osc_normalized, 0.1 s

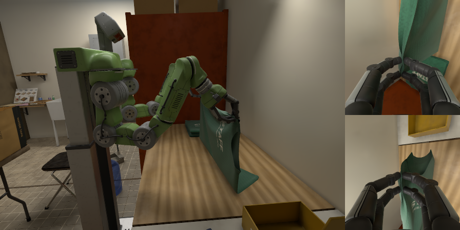R 553 -290 345, 67 -1 -74, -74 0 -67, 0, tips 18 -10 145, 18 6 144, -18 7 144, -18 -10 145. L 558 316 345, 67 0 -74, -74 1 -67, 1, tips 18 9 144, 18 -8 145, -18 -9 146, -18 5 144. Base. Camera 292 -934 533, 5 97 -25, 100 -6 -5

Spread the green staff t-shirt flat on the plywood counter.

[0.027, 0.000, 0.000, 0.000, 0.000, 0.000, 1.00, 0.000, 0.000, 0.000, 0.000, 0.000, 0.000, 0.000, 0.000, 0.000, 0.000, 0.000, 0.000, 0.024, 0.000, -0.001, 0.000, 0.000, 0.000, 1.00, 0.000, 0.000, 0.000, 0.000, 0.000, 0.000, 0.000, 0.000, 0.000, 0.000, 0.000, 0.000, -0.025, 0.000, 0.000]
